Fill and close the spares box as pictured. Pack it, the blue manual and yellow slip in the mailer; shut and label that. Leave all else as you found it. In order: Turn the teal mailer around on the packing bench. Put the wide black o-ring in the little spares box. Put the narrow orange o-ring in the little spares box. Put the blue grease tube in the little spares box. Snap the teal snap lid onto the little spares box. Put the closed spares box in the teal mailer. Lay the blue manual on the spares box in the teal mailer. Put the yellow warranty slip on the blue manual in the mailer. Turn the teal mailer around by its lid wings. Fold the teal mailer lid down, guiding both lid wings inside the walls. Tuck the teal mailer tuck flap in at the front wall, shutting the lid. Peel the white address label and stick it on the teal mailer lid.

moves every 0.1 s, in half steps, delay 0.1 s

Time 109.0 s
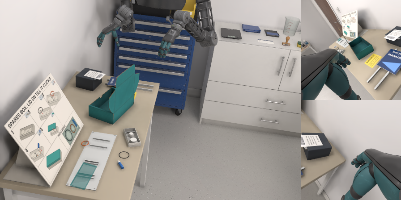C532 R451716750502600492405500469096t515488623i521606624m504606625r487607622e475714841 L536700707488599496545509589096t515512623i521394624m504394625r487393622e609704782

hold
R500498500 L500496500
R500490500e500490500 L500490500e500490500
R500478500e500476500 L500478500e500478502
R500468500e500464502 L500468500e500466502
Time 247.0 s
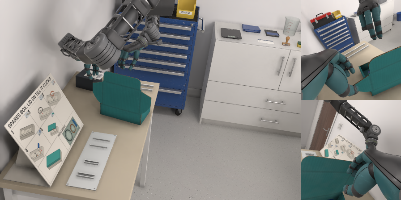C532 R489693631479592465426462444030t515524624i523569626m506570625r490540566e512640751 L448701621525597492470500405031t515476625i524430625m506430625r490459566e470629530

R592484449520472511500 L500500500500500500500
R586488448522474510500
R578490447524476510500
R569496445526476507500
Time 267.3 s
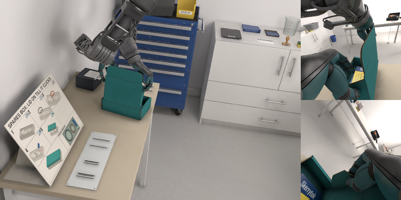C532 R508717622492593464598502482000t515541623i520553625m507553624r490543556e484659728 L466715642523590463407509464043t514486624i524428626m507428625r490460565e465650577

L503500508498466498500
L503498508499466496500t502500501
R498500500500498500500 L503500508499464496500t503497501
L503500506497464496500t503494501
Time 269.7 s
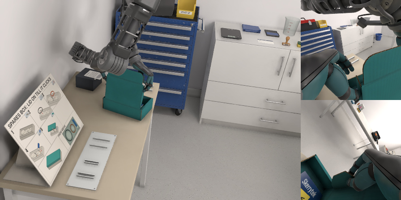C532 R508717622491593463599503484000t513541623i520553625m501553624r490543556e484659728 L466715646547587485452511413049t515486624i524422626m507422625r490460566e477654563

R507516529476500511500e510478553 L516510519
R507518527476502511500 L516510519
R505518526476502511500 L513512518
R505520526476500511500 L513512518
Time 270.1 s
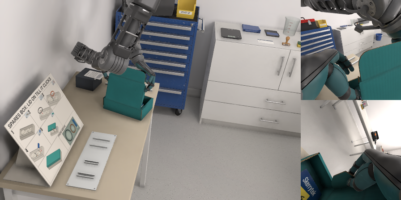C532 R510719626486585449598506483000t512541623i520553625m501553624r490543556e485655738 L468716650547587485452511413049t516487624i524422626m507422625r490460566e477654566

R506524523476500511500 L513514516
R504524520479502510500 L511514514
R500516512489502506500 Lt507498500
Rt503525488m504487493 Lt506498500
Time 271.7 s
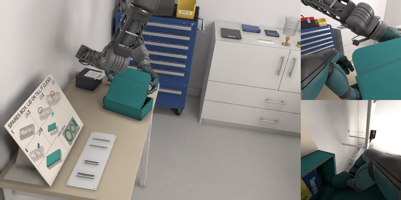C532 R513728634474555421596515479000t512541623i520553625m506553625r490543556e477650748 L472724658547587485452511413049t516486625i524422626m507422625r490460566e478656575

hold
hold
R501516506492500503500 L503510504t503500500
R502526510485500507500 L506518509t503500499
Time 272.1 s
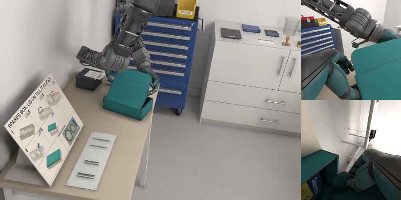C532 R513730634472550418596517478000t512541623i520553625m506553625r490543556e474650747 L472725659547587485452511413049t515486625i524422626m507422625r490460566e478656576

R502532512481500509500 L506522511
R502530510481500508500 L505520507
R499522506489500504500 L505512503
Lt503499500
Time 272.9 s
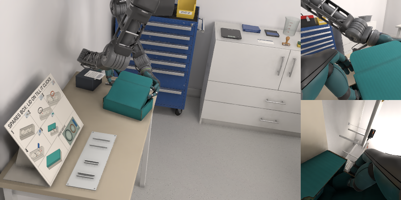C532 R514735636470534411595519475000t512541623i520553625m506553624r490543555e468653740 L473729661547587485452511413050t515487624i524422626m507422625r490460566e478657580

L444474494518494497500t503520500i500481500m500481500
L433478476530490497500t500520500i500478500m500475500
L450472450535488502500t498515499
L481464428536490508500i500494499
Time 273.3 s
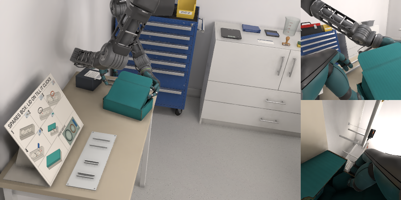C532 R514735636470534411595519475000t512541623i520553625m506553624r490543555e468653740 L463724660549587497456522413084t518503625i524404626m507405626r490460566e476656578

L517470416534488510500i500497499
L541484415533486512500t499501500
L565502419531484513500
L574516428531482513500
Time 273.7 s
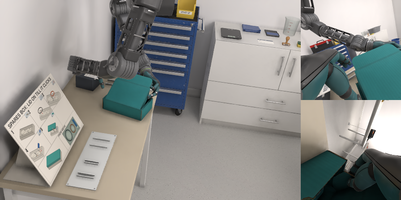C532 R514735636470534411595519475000t512541623i520553625m506553624r490543555e467653740 L464718645542588524462541417096t516510624i524397625m507396625r490460566e490656556

L583524434531482513500e605476432
L585528440530482511500e596472448
L571532455526484509500
L554536472518488507500
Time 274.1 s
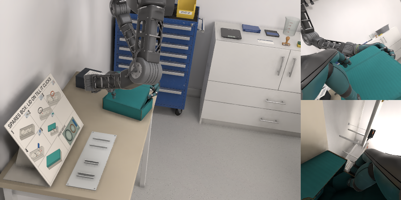C532 R514735636470534411595519475000t512541623i520553625m506553624r490543555e467653740 L480722631529583548468556424096t515510624i524396625m507396625r490460566e512651541

L528540489509496502500
L510540498
R498504502 L501524504500500500500
L502508502500500500500
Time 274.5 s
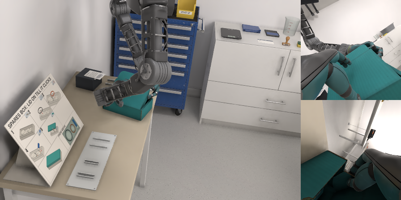C532 R514735636470534411595519475000t512541623i520553625m506553624r490543555e467653740 L487730627524579557470562427096t515510624i524396625m507396625r490460566e518651542

L500502500
hold
Rt504520491i501487494m499490494
Rt501507498i500496499m500496499 L498502502
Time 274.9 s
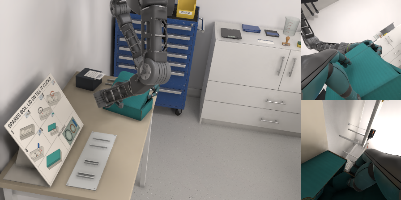C532 R514735636470534411595519475000t512541623i520553625m506553624r490543555e468653740 L487732628524579557470562427096t515510624i524396625m507396625r490460566e518652543

R501504504t500499500i499501500m500501500 L497504505500502500500
R501502506t500497500i498503500m500503500 L495506507
R501500508t501496500i499505500m500505500 L495506507500502500500
R506494519t502490500i501511500m500510500r500498504
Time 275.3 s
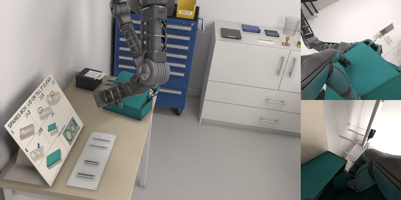C532 R514735637470534411595519475002t512538624i520556625m506555625r490543556e468653741 L487732629524579557470562427096t515510624i524396625m507396625r490460566e517652544

R510486533t502491500i502511499r500499505 Lm500501500
R518478552i503505500r500499505e503478538 L500502500
R522474567r500499506e503472548
R526472575t501500501i502498501e505468552 Lm500502500
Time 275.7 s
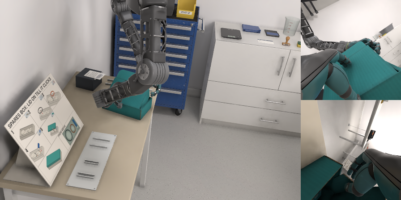C532 R516732644470535411595519475021t514529624i522566625m506564625r490542560e468650746 L486733629525579557469562428096t515510624i524396625m507395625r490460566e517653545

R525472573i501499500r500499504e505466548 Lm499503500
R518476564501504496500e501468538
R512482553502508489500t500505500i500494500m500496501
R503492538504514479500t500506500i500495500
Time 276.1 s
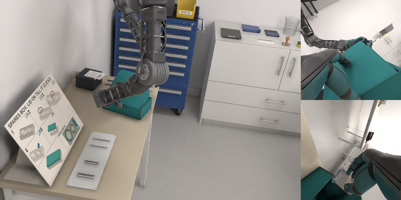C532 R521727659469536412595518474020t515529625i524565625m506565625r490540566e469642757 L486733629525579557469562428096t515510624i524396625m506396625r490460566e517653545

R493498526507518472500t500506500i500495500m500495500 L500500502498500500500m500502501
R487502519508520468500t500505500i500494500m500494500 L501504504491500504500m500502501
R485504517506520468500t500505500m500494500 L503506508481500509500
R483506517506522468500t500505500i500494500m500495500 L504508509477500510500
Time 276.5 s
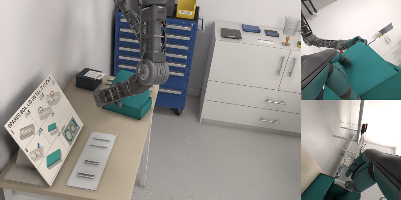C532 R520726666466546418593502463008t515536625i524558626m506559626r490540566e467640759 L486733629524580555469560426096t515510624i524396625m506396625r490460566e517653544

R481506516508522468500t500505500i500494500m500494500 L504510509477500508500
R482506515506522468500t500504499i500497499m500497499 L504510509476500511500m500503501
R482506515507522470500t501514495i498492497m500493497r500500498 L504510509476500511500
R482506511505522471500t502522490i497488494m499489494r500500497 L504510509477500510500
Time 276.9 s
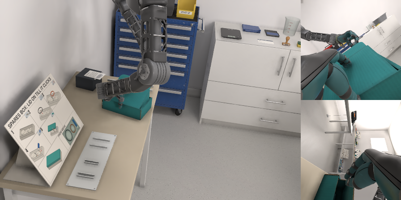C532 R516728670466558426583482448000t515541625i524552626m506552626r490540566e465638760 L487735631517590540465544417096t515510624i524396625m506396625r490460566e518651542

R482504511505524471500t504526488i497488494m499488493r500500497e489500498 L504512509477500510500
R483504509505524471500t503516494i498495497m500493497r500500497e493500497 L503512508476500511500
R483504507505526471500t502505498i500501500m501499500r500500497 L503510508477500508500m500501500
R485504507503526473500t501500500i500503501m501501501r500500497 L501506506485500507500
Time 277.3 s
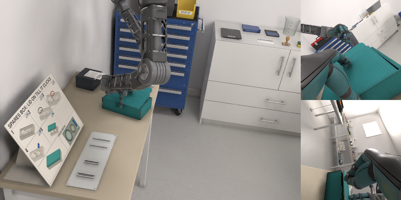C532 R513729672468568434567468434000t514545623i524547624m505549624r490540562e463638760 L487738632510596524462527411096t515510624i524396625m506397626r490460566e518651542

R487502504503526473500t501502499m500499500r500501498
R486502503503528473500 Lm500499500
R486502503503528473500i500498499m500498499
R488502502502528475500 Lm499498500
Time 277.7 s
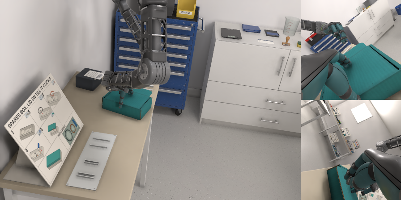C532 R509730674470576442544457421000t515543624i524551626m506551626r490541559e464638760 L487738632508598518461520410096t515510624i524396625m507398626r490460566e518651542

R488502502502530475500r500500501
R490502500504530475500
R488502500504530475500e508502501 L500500500m500499500
R490500500502530477500e508504499
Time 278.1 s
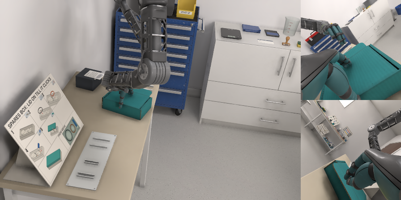C532 R507731674474582450517453414000t515543623i525550625m506551625r490541560e467638761 L488738632508598518461520410096t515510624i524396625m506397626r490460566e518651542

R489500496502530477500
R491502496502530475500i499499499
R491502496502530477500
R493502493502530477500
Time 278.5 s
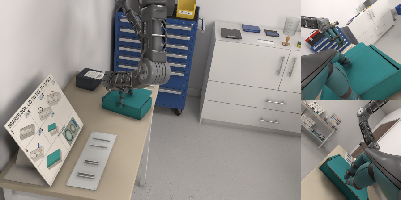C532 R505731674478587456489453412000t515543623i525550625m506551625r490541560e469638761 L487738632508598518461520410096t515510624i524396625m506396625r490460566e518651542

R493502493502528477500 Lm501500500
R495502497501518486500i499498500
R498500498
hold
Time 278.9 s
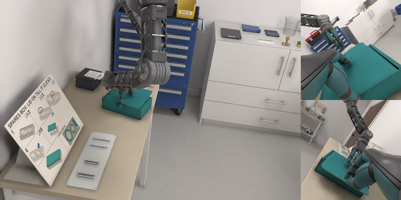C532 R504732673484591461466457416000t515543623i524551625m506551625r490541560e472639761 L487738632508598518461520410096t515510624i524396625m506396625r490460566e518651542

hold
R495506497500498500500t501502499m500499499
R490512492t501500500i500501500m500501500r500500502 Lm500501499
R488514488500498500500t500494500i501508501m500506500r500499504
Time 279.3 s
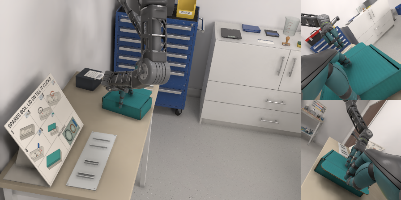C532 R503732673484591461466458416000t515543623i524550626m506551625r490541560e472639761 L487738632508598518461520410096t515510624i524396625m507396625r490460566e518651542

R490514490t500492501i501507500m500508501r500499505
R488516490500498500500t500488501i500510500m500511501
R488516490t500493500i499506499m500506500r500500502 Lm500501501
R488514488500498500500t500492500i499508500m500507500
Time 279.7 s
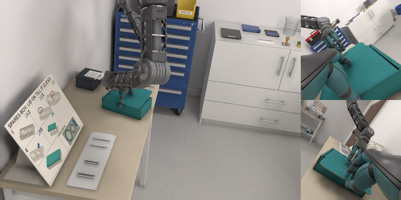C532 R501735671485591461467458416008t515535624i525558626m506559626r490540565e471641759 L488738632508598518461520410096t515510624i524396625m507396624r490460566e518651542

R490514490 Lm499501501
R493522493500498500500t500497500
R497528494m501500499
R499532494e498520476
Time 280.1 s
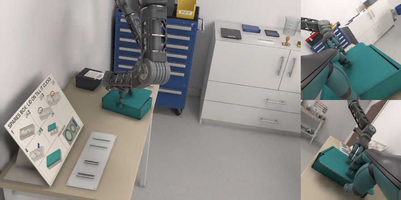C532 R499739668485591460468458415023t515528624i524566626m506566626r490540566e471643757 L488738632508598518461520410096t515510624i524396625m506396625r490460566e518651542

R499534494
R499532494m500501501
R499528494
R499526492 Lm501499500
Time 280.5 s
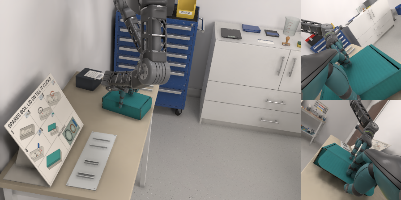C532 R498744667485590459468457416023t515528624i524567626m507566625r490540566e471646752 L487738632508598518461520410096t515510624i524396625m506397625r490460566e518651542

R497526494i500499500
R502524510504500499500
R507524527506500499500i501503501
R513520536508500499500
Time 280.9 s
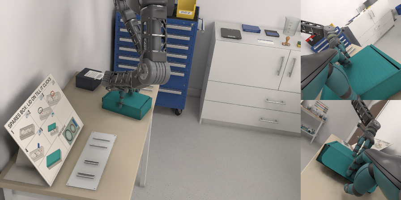C532 R499748668485590460468457416021t515528624i523563625m506564624r490540566e472648750 L487738632508598519462520410096t515510624i524396625m506396625r490460566e518651542

R515512538509500496500i501503501m500502501
R511506526i500501500
R502502510504500499500 Lm500501500
Rm500501501
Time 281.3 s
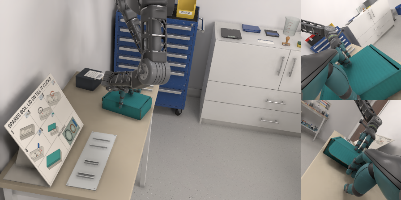C532 R501751675487592464467462414023t515528624i524566626m506566625r490540566e473646752 L488738632508598518461520410096t515510624i524396625m507396625r490460566e518651542

Ri500499500
hold
R500502498498500500500
R499504496492500503500 L498498502504500497500
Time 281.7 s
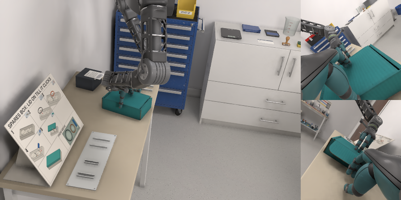C532 R501751675487593465467463413023t515528624i524566625m506566626r490540566e473646753 L488738632508598518461520410096t515510624i524396625m507396625r490460566e518651542

R499504492487500504500 L497498505508498497500
R499504492483502505500m500500499 L497498505509496496500
R499504492485502505500 L499498504509496496500
R501502494491500504500 L499498504t499497501
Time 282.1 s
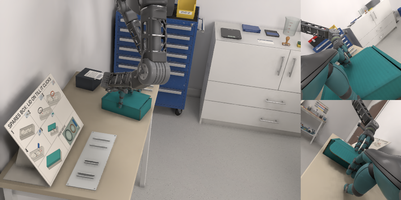C532 R501752674484589457468454417022t515528624i524565625m506565625r490540566e474649749 L487738633509597522463524410096t516512623i524396625m507396625r490460566e518651542

R499502496m500503501 L499500504504500499500
Rm500504501 Lt499495501
L500500502t499493502
R499500496500500500500m501505502 Lt499493502
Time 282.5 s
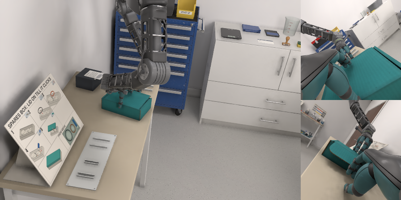C532 R501752674482587453469450419021t515528624i524565625m506563624r490540566e475650748 L487738633510596525464527411096t516514622i524396625m507396625r490460566e518651543

R498500490494502503500 L500500500t499492502
R497502484489502504500t501500501 L500498498502502498500
R496502478487502504500m500506502 L497498494t499491502
R494500479487504504500 L495498497504500499500t499491503
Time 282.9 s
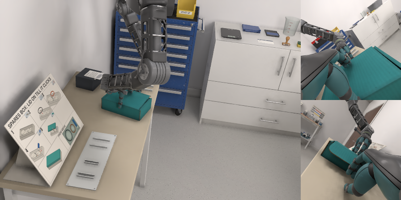C532 R500752672480584450469446422020t515529624i524565625m507563625r490540566e476651746 L487738633511596526464528411096t515513623i524396625m507396625r490460566e517651542

R492494477485504507500t500498501m500507502 L499496496511500496500t499490503
R491488475487500506500t500498500 L502492498517500493500t499489503
R489482474492500503500m501508502 L499492496521500492500t500487503
R489478474m501509502e482498501 L500492498521500492500t500486503
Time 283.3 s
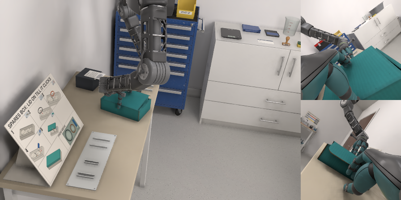C532 R499750669476578442471437428021t515528625i524565625m506562625r490540566e478653742 L486737631513594532465535413096t514514622i524396625m506396625r490460566e517651542

R492486479m501511502 L503496504513500494500t500485504
R493494485m501512502 Lt501483504
Rm500514503 L506500509t501485504m499501501
Rm500515503
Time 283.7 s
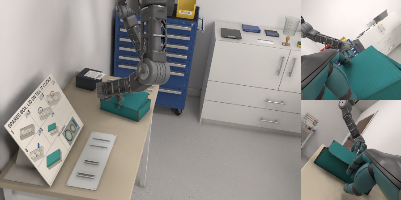C532 R498748666476577441471436429020t515527625i524565625m506560624r490540566e476653742 L485735630517590541467544417096t514515622i524396625m507396625r490460566e517651542

Rm501517504 Lt500487503
Rm501517504 Lt500488503
Rm501518504 Lm499502501
Rm501518504 L503502508500502500500t500489502
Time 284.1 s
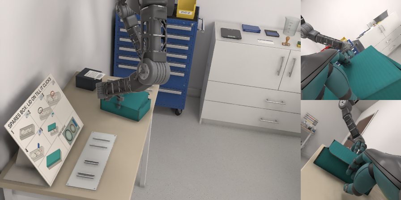C532 R498748666476577441470436429021t515527625i524565625m506562624r490540566e476653742 L485735631517589542467545417096t515514622i524396625m506395625r490460566e517651542

R496492487m501519503 L502498502508502497500t500490502m499502501
R493488483m501519503 L500496498513502494500
R492484479 L500498498515502493500m499504501
R490480477 L500498500515502493500t499493501m500505502
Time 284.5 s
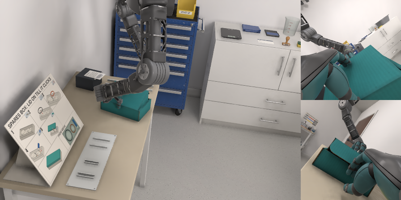C532 R498747665476577441470436429024t515527625i524565625m506567625r490540566e475653742 L485734630520585548467552421096t515512623i524396625m506393625r490460566e517652543

R489478474 L500498500515500493500m500507502
R489478472m501513502 L500498498515500493500m500508502
R488478470m501512502 L502500498515500493500m499510502
R489480472m501511502 L502502500511502494500m499511502
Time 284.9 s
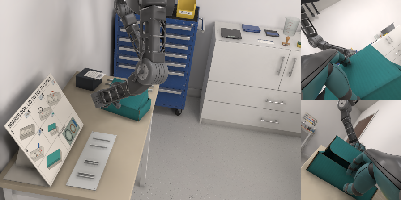C532 R496743661476577441470436429025t515527625i524565625m506569626r490540566e473652744 L484732628524577559470564429096t515510623i524396625m506391625r490460566e516653545

R492488479 L502502502505502495500i500501501m500512502
Rm500505501 L503502504
R497498496m500502501
Rt500501500m500501501 Li500499500m500503500
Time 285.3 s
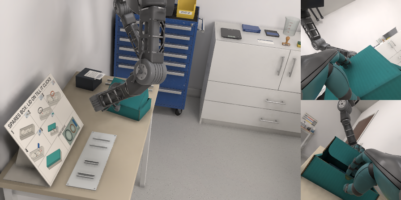C532 R495741658476577441471436429027t515527625i524565625m507574627r490540566e472651744 L484732628527574562472568432095t515509623i524398626m506400626r490460566e514654547

Rm500500501 Lm500502500
Rm500499500
R498500498500500500500m499498500 Lm500501500
Rm499498499 Lm500499500
Rm500498499 Lm500498499
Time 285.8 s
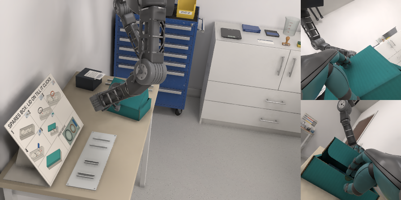C532 R495741658476576440471435429024t515528625i524565625m506569627r490540566e472651745 L484732628527574562472567432094t515508623i524396625m506401626r490460566e514654547

Rm500499499 Lm500496499
Rm500499500
Lt500498501
hold
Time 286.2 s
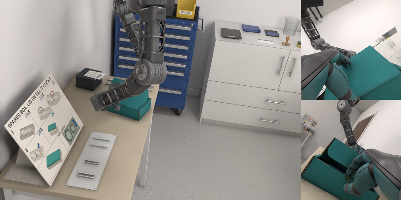C532 R495741658476576440471435429023t515528625i524565625m506566625r490540566e472651745 L484732628526574562471567432096t515508623i524396625m506397625r490460566e515654547

hold
Lt501497500
R498500498502500500500m500501500 L503502504496500503500
R495498497506498499500 L503506508487500506500
R493496495506498497500 L506508511479500508500e503490481
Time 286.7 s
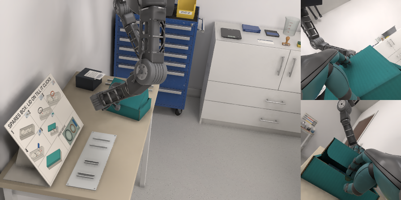C532 R495741658476577441471436429022t515528625i524565625m506565625r490540566e472651745 L484733629525576560470565430096t515508623i524396625m506397625r490460566e515654546

L506510513474500511500
R497500496498500500500 L504508511476500511500
Rm500507502 L503506508t500498501
Rm500508503
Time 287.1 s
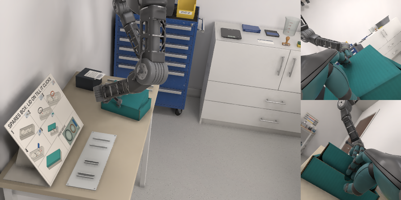C532 R494741657477578441471437428020t515528625i524565625m506560624r490540566e471651746 L485734630520586547467551421096t515508623i524396625m506397625r490460566e515652543

Rm501510503 Lm500499501
Rm501510503
Rm501511503
Rm501512503
Rm500513503 Lm499498501
hold
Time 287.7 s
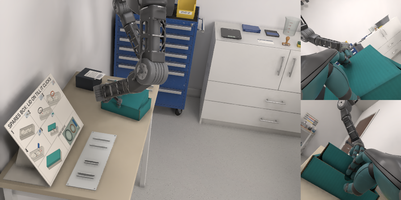C532 R494741658477578441471437428020t515528625i524565625m506562624r490540566e471651745 L485734630520586547467551421096t516508624i524396625m507397625r490460566e516651542

Rm500513503
hold
Rm501512502
Rm501512502 Lm500499500
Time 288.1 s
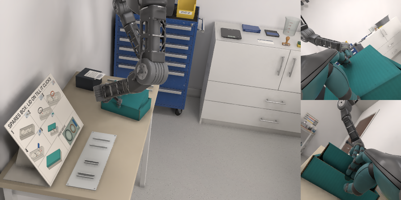C532 R494741658477578442471437428021t516528625i524565625m506565625r490540566e471651745 L485734630520586547467551421096t516508624i524396625m506396626r490460566e516651542

hold
hold
hold
R500500500489500506500 L505510507487500504500
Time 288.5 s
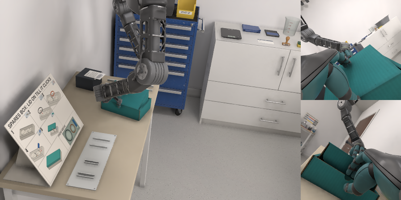C532 R494741658477578442471437428022t516528625i524565625m506566625r490540566e471651745 L485734630520586547467551421096t516508624i524396625m506396625r490460566e516651542

R503502508481500508500 L506512511477500508500t499498500
R509494517485500505500 L506512511477500508500m499500500
R510484523 L506512509481500508500
R511482528502500500500 L503510508485502507500
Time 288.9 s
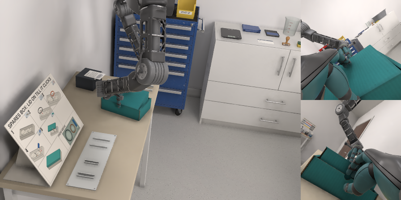C532 R495740660474571435473430434024t516528625i524565625m507569626r490540566e473652743 L485736631516591537465541416096t515507623i524396625m506396625r490460566e516651541

R512484532m500498500 L503506506487502506500
R511482528506500499500m499492499 L501506506487500506500
R510478523506500499500m499491498 L501508504487500504500t500499500m500502500
R508476519506500497500e488482525 L501508504487500504500m501502500
